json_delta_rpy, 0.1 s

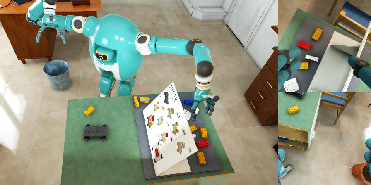R 306 -260 1193, 57 29 -77, 68 -69 25, 126, tips 0 -75 146, 12 74 147, -12 74 147. L 409 685 1166, 29 29 -91, 81 -58 8, 76, tips 0 47 146, 12 -46 146, -12 -46 147. Base. Camera 1080 588 1964, -63 -21 -75, -40 91 8

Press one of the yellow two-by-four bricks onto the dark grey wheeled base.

{"left": {"position": {"x": -13.7, "y": 6.5, "z": -17.6}, "rotation": {"roll": -1.4, "pitch": 1.7, "yaw": 0.4}}}
